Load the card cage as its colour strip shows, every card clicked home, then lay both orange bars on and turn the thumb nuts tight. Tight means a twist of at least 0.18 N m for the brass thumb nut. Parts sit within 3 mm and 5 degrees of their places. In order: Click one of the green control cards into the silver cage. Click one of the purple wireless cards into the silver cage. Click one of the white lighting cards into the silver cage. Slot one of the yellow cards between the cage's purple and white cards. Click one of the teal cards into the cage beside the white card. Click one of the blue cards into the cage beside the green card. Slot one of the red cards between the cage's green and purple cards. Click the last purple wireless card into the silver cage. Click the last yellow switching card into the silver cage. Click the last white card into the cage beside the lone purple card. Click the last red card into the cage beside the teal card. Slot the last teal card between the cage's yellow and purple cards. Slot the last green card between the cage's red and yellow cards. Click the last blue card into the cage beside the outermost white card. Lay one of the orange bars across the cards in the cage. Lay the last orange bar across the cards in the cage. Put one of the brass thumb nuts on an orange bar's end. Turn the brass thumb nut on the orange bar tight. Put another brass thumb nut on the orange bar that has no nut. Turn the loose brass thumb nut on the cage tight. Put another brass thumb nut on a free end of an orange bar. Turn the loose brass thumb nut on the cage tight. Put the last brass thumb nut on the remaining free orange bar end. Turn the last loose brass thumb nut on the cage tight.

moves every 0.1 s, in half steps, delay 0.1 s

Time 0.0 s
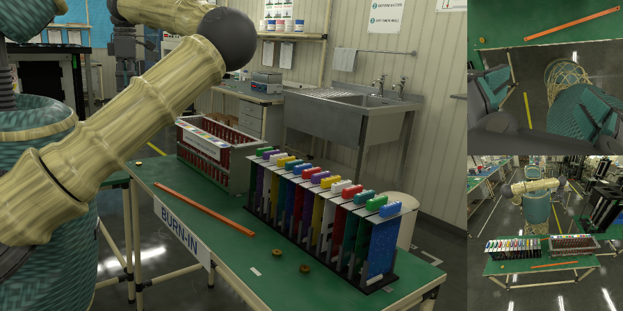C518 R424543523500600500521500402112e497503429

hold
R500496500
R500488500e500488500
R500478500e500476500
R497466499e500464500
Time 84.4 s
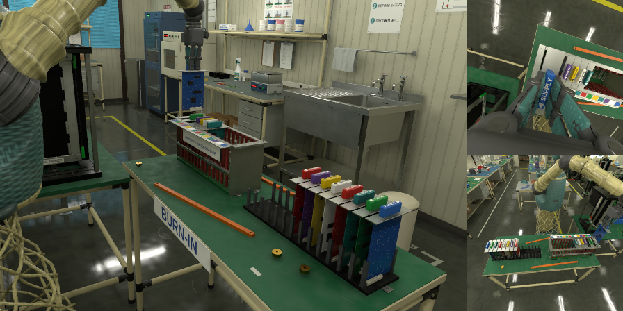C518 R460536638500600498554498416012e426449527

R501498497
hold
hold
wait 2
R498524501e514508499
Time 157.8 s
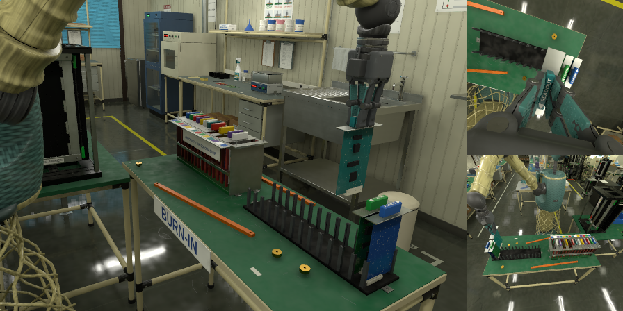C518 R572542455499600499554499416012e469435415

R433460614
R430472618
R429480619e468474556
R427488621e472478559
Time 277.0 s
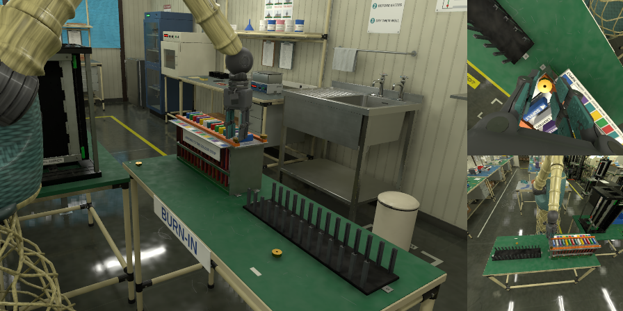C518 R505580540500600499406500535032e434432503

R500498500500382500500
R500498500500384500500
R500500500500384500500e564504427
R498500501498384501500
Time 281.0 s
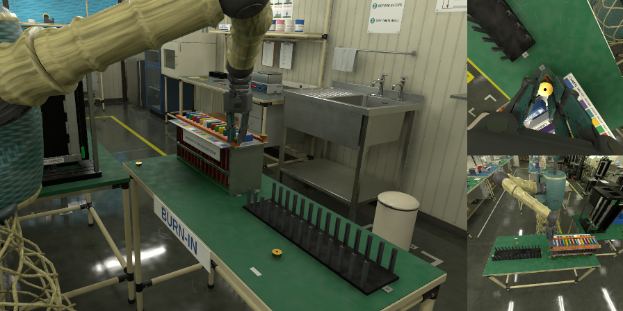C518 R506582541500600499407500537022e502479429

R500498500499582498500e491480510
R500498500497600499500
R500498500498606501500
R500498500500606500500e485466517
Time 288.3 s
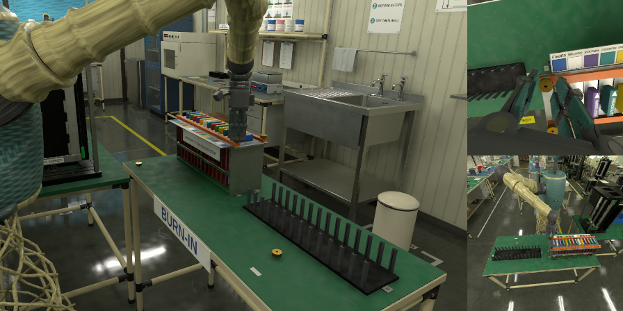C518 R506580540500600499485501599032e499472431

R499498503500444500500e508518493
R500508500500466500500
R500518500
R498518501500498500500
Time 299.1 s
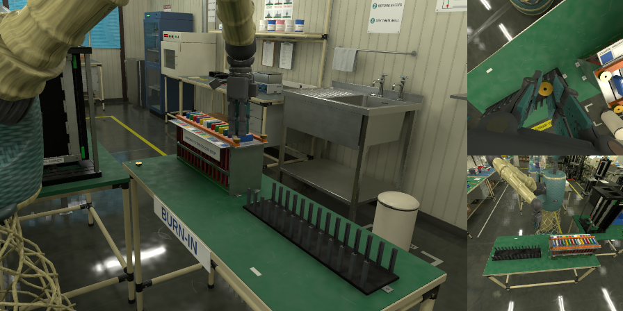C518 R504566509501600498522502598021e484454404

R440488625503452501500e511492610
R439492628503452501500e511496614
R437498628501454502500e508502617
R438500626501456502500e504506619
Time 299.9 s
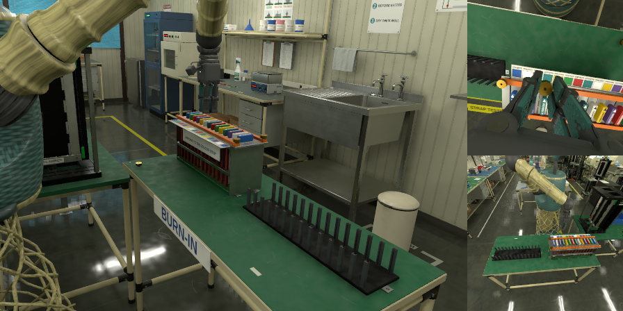C518 R479562561501600498454502589021e485453454

R438504626503456501500e485530615
R438504626503454501500e481534615
R438504626503454501500e476538613
R438504626500456500500e471544612
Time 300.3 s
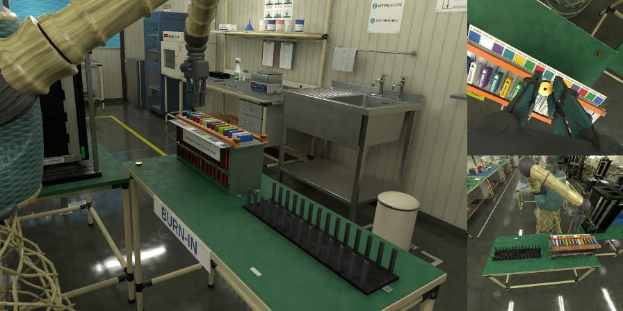C518 R466563588500600498427501568021e482458479

R439506623500456500500
R443508617503458501500
R445508610503460501500
R449508604503462501500
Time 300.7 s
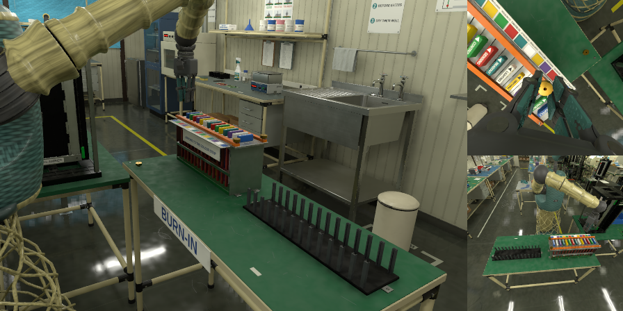C518 R454564614500600498409501541021e474468502

R454512591503466501500e462550577
R463514575503472501500e469546564
R478514547502480499500e478532543
R489512526502488499500
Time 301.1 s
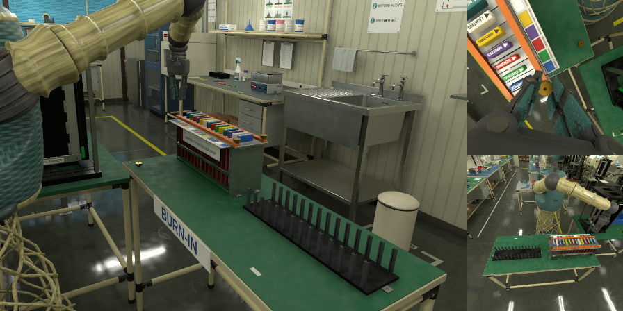C518 R444566633499600498402500517021e466477519

R494510511
hold
R501500502500500500500
R500500500
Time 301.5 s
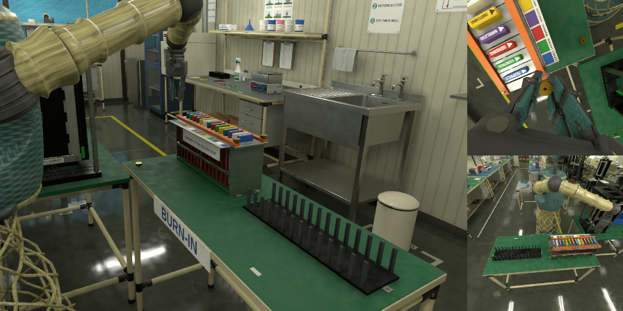C518 R443568637500600499401500512021e464480522

hold
hold
R504522500
R507544502
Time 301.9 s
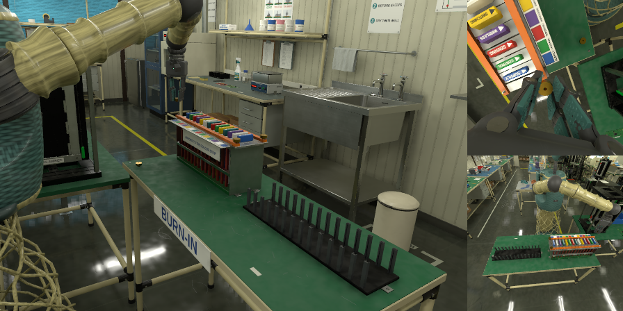C518 R443568637500600499401500512021e464480523

R505550502
R503544501
R500532500
R499520498
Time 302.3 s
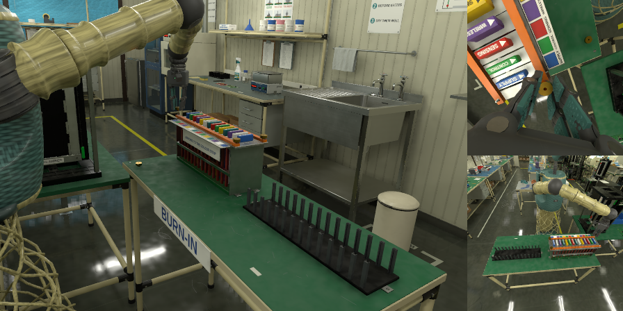C518 R444578637500600498401500512021e465484524

R499512498
R500510500
R500510500
R500510500
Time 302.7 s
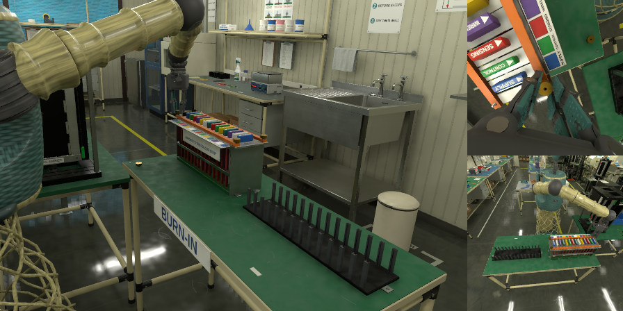C518 R444581637500600499401500512021e465486525

hold
hold
R500504500500524500500e498500501
R498504501500552500500
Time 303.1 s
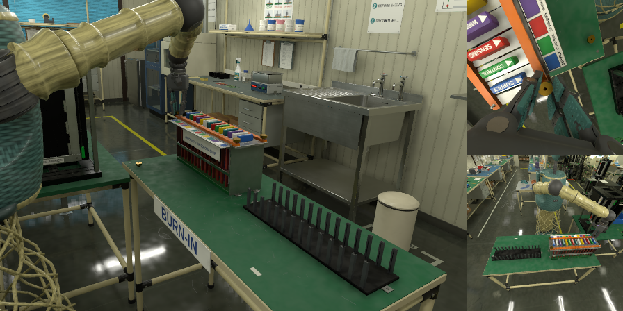C518 R444582637500600499401500512021e465486525

R498502501500580500500
R498502501500600500500e477472507
R498502501499608498500
R498502501499610498500
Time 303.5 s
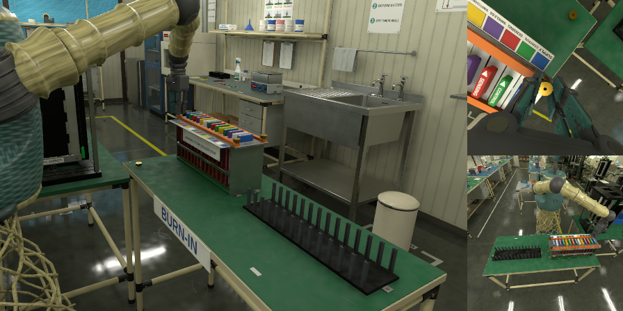C518 R444582637500600499428501569021e462482526

R498502501500612500500e468470511
R498502501499610498500
R498502501499612498500
R499502503500614500500
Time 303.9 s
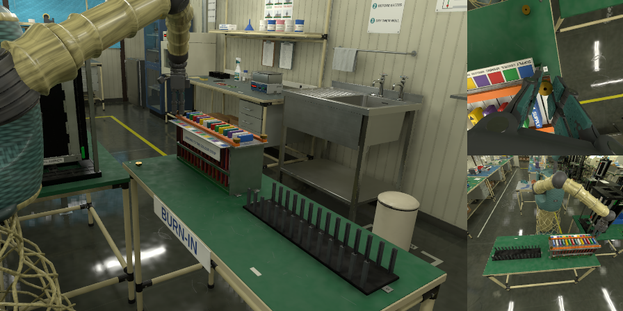C518 R444582637500600499492501600021e455475527

R497502503500616500500e455472516
R497502503499616498500
R497502503499616498500
R497502503500618500500
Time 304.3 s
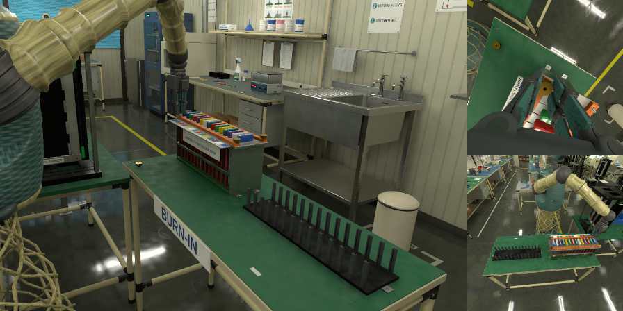C518 R444582636500600499577501563021e445468530

R497502503500616500500e445480518
R497502503500616500500
R497502503500608500500
R497502503498598501500e459492516
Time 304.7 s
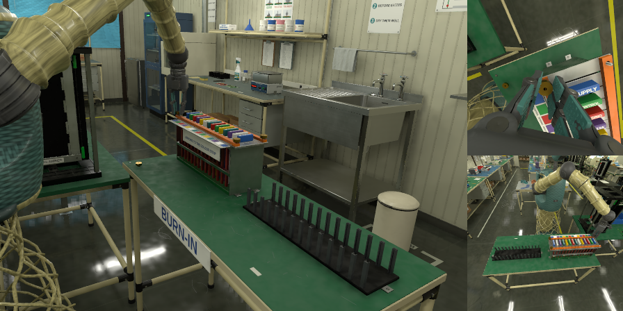C518 R444582636500600499598500482021e433463533

R497502503500590500500e480498510
R497502503500588500500e497502503
R497502503500590500500e501504502
R497502503500588500500e504502500
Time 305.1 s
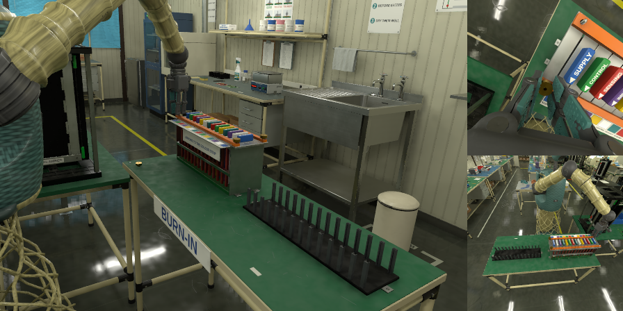C518 R444582636500600498571499430021e427462535

R497502503500588500500e503502501
R497502503500588500500e504504500
R497502503500590500500e500502500
R497502503500590500500e494500502
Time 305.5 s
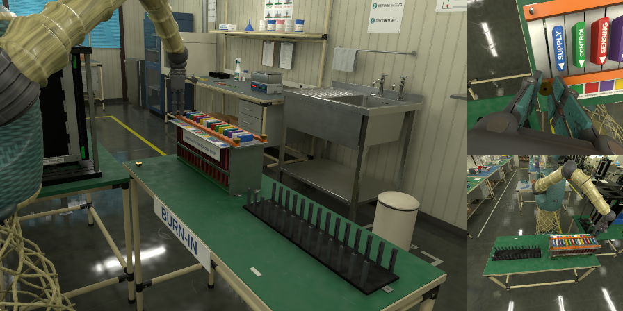C518 R444582636500600498513498401021e428462535

R497502503500588500500e504502500
R497502503500586500500e521508494
R497502503500578500500e533512491
R497502503500562500500e533512491
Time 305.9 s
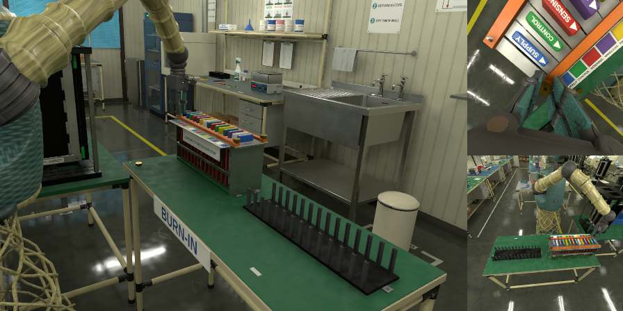C518 R444582636500600498443499418021e429462535

R497502503501540502500
R497502503501518502500
hold
hold
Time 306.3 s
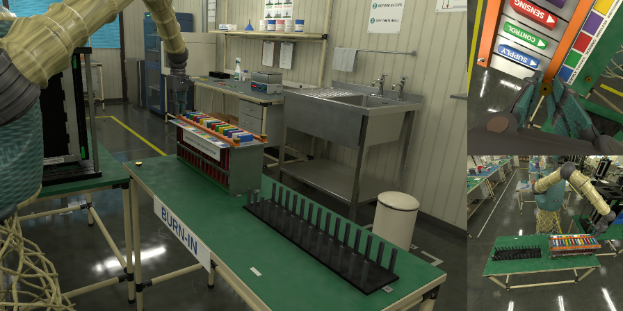C518 R444582636500600498424499435021e432463534

R497502503500498500511
hold
hold
hold
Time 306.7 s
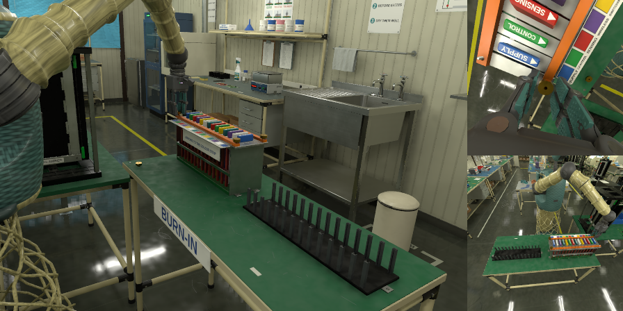C518 R444582637500600498424499435032e432463534

R499494498500492500500
R499486498500470500500e522500489
R500482500500442500500
R502490499501414502500
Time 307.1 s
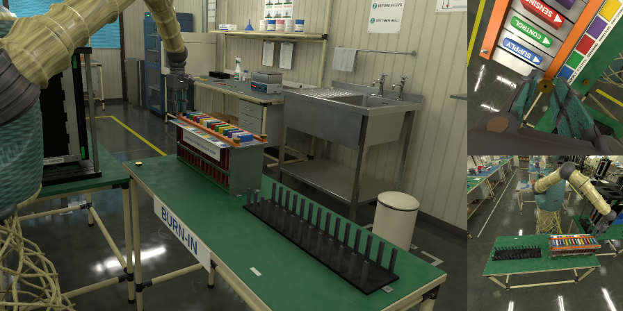C518 R444580637500600498435499424032e434463533

R502498499501396502500e552522484
R500500500500390500500
R500500500500390500500e552530486
R500498500500390500500
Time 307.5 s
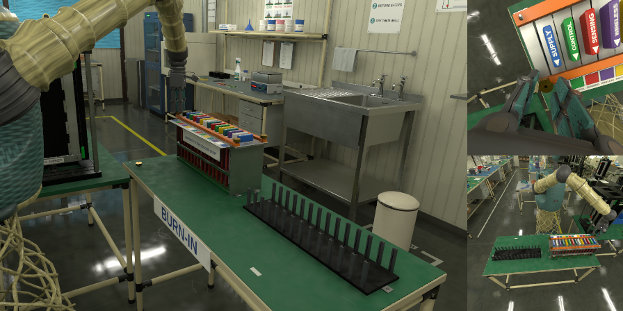C518 R444580637500600499506499400032e444467530

R502500499500390500500e547532488
R499500498500388500500
R497500499500390500500e541534490
R500500500500390500500
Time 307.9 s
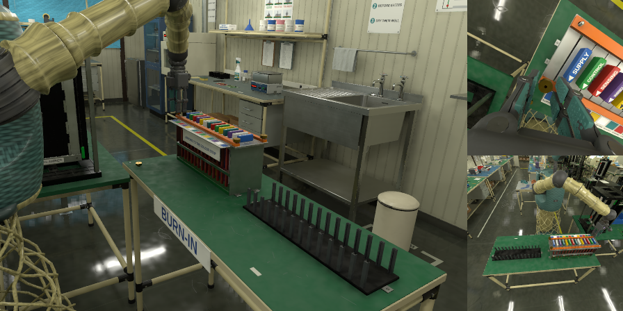C518 R444580637500600499571499429032e454473527

R500500500500388500500
R502500499498388501500e533536491
R500500500500390500500
R500502500501390502500e529536493
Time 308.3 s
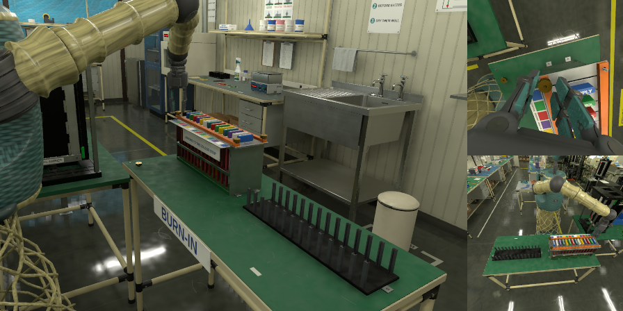C518 R444579637500600498599500515032e461481526

R499500498500394500500
R499500498500394500500e522532496
R498498501500396500500
R500502500500396500500e520532496
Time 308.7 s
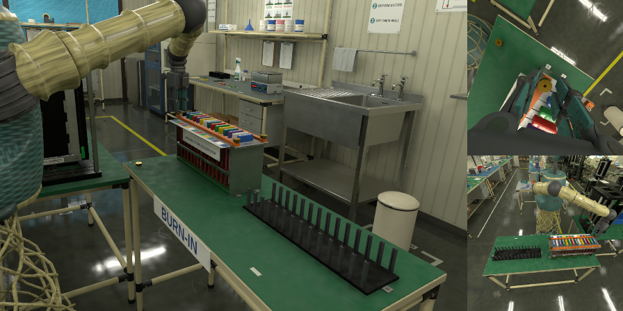C518 R444579637500600499558501581032e467487524

R500500500500394500500
R499500498500392500500e516530498
R500498500500392500500
R500502500501396502500e516528496
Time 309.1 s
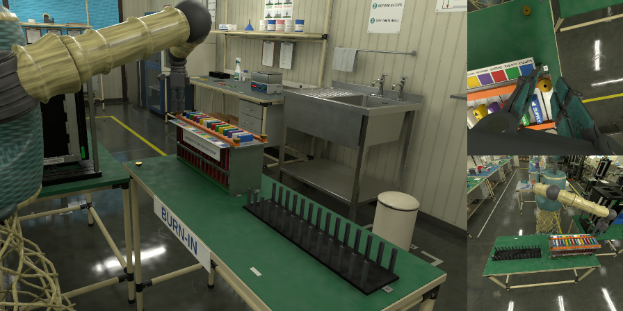C518 R444579637500600499483501599032e470494523

R500500500501394502500
R499500498500402500500e512524497
R497500499500412500500
R498508501500430500500
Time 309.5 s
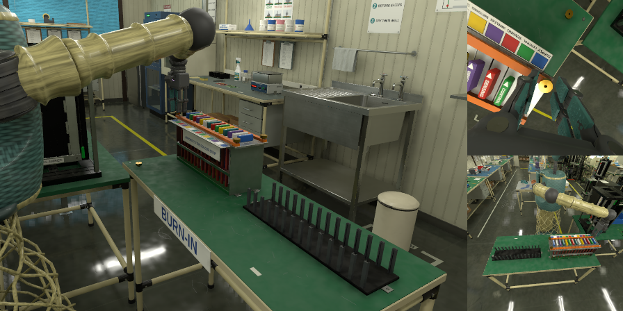C518 R444579637500600499420500561032e473499523

R500516500500452500500e505520502
R500514500500474500500
R500506500500490500500
R500500500
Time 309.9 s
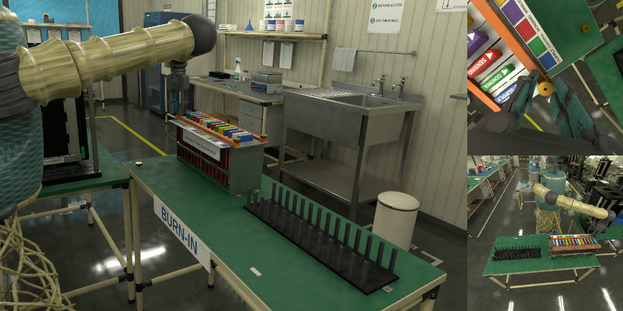C518 R444582637500600499406500533032e474503523

hold
R500500500500500500468
hold
hold
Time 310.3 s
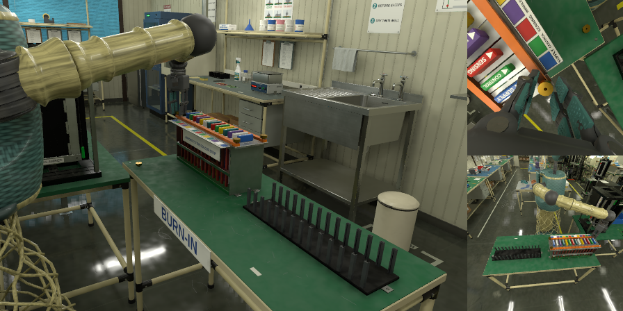C518 R444582637500600499405500533026e474503523

hold
R500498500500502500500
R500498500500520500500
R500498500500542500500
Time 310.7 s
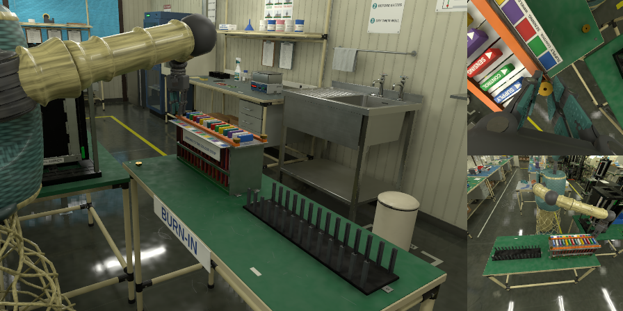C518 R444582637500600499406500535021e474503523

R500498500499570498500
R500498500499594498500
R500498500499606498500
R500498500499606498500e484472504
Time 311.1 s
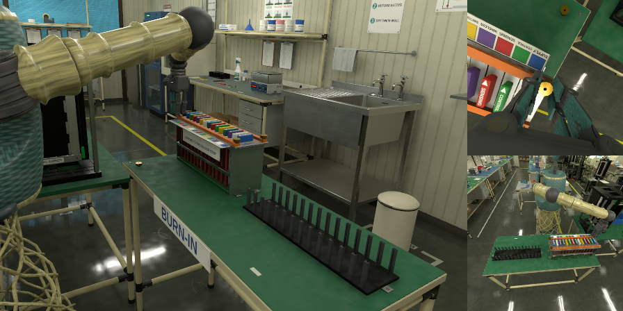C518 R444582637500600499440501580021e472498523

R500498500499606498500
R500498500499606498500
R500498500499608498500e483472505
R500498500499606498500
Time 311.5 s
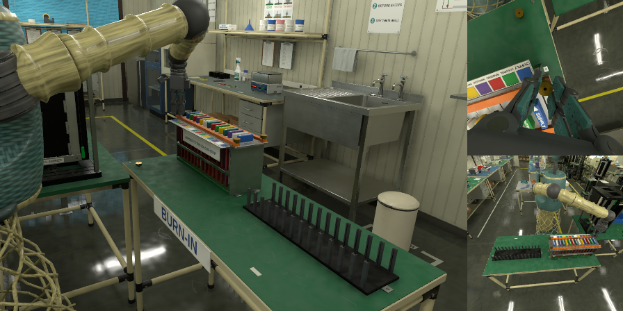C518 R444582637500600499515501599021e469491524

R500498500500606500500
R500498500500606500500e477470507
R500498500497606499500
R500498500498608501500e473470508
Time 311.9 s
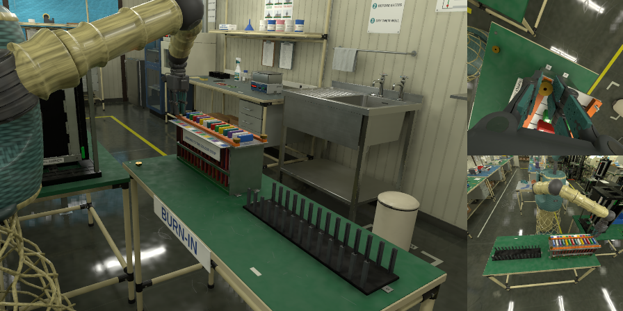C518 R444582637500600499581501559021e465485525

R500498500500610500500
R500498500499612498500e469468508
R500498500499612498500
R500498500500612500500
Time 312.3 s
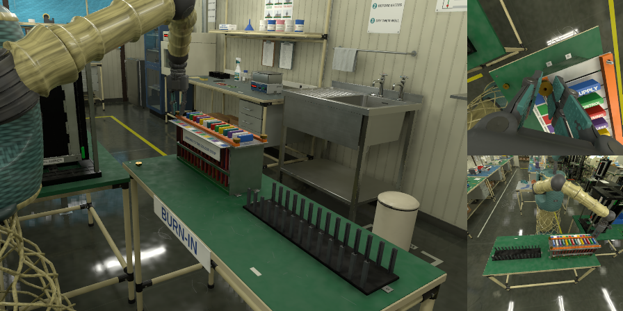C518 R444582637500600499598500480021e458479527

R500498500499612498500e459468512
R500498500499612498500
R500498500500612500500
R500498500499612498500e452470515
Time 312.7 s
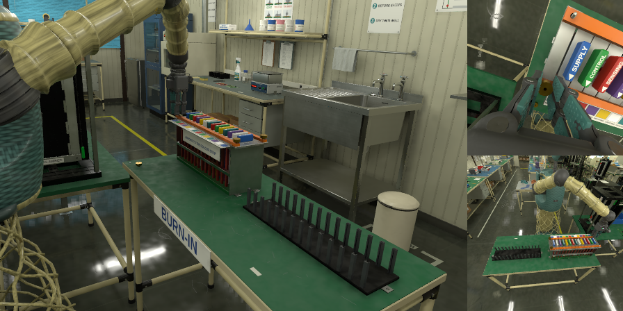C518 R444582637499600499552499414021e450472529

R500500500499612498500
R500500500500612500500
R498500501499612498500e443478518
R498500501497612499500
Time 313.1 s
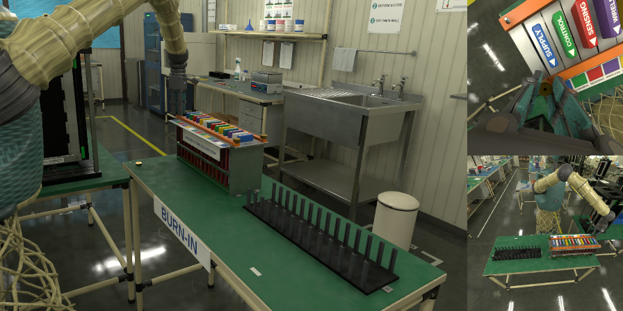C518 R444582636499600499481499402021e439465532

R500500500500608500500e452484515
R500500500500596500500e461488511
R500500500500578500500
R500500500500560500500e483496507
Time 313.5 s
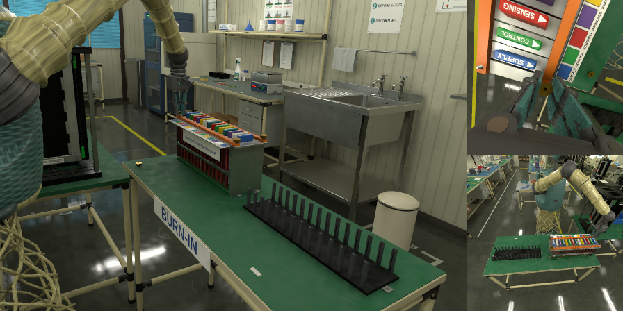C518 R444582636499600499413499450021e430462534

R498500501499540498500e508502499
hold
R500500500500504500500
hold
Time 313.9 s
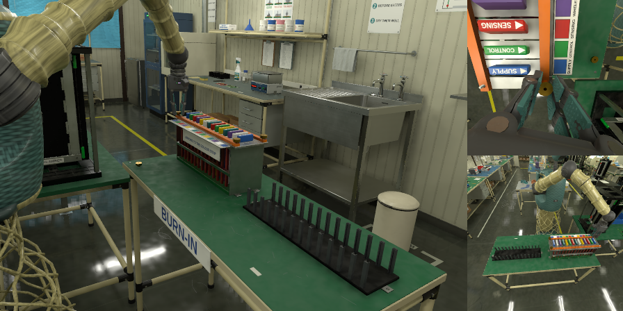C518 R444582636500600499404500473021e428462535

hold
R500500500500500500511
hold
hold
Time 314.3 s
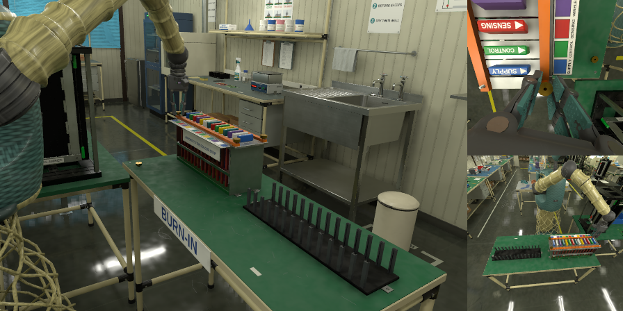C518 R444582636500600499404500473027e429462535

hold
R500494500
R500486500
R498482501500490500500
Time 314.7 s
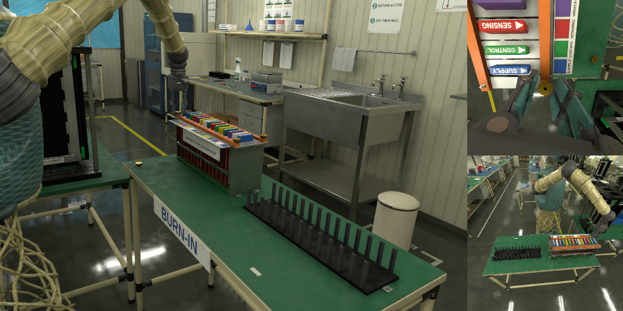C518 R444582637500600499404500473032e429462535

R498488501500468500500
R500496500500442500500
R502500499500414500500e549516487
R500500500500396500500
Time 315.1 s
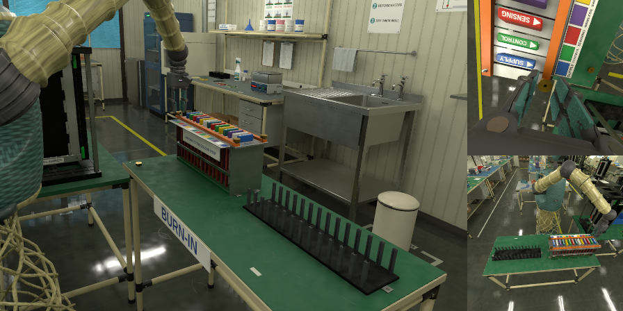C518 R444580637500600499417499444032e431461533

R502500499500390500500e559526485
R499500498498386501500
R500500500498386501500
R500500500501388502500e552532486
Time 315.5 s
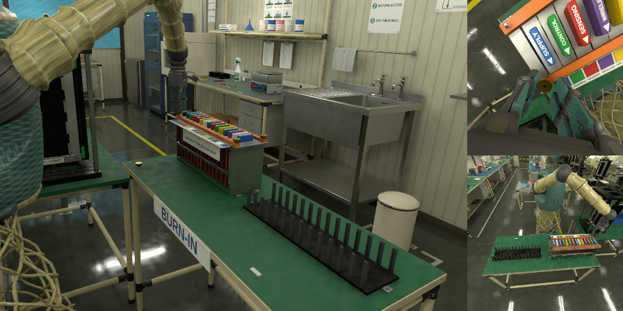C518 R444580637500600498486498401032e443466530

R500500500501388502500
R500500500500388500500e547536488
R497500499500386500500
R500500500500386500500
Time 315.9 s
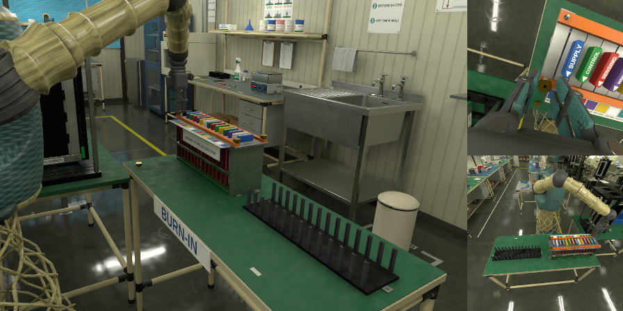C518 R444579637500600498564499423032e453473527

R500500500500386500500e535534490
R500500500500388500500
R500500500501390502500e533536491
R499500498500390500500
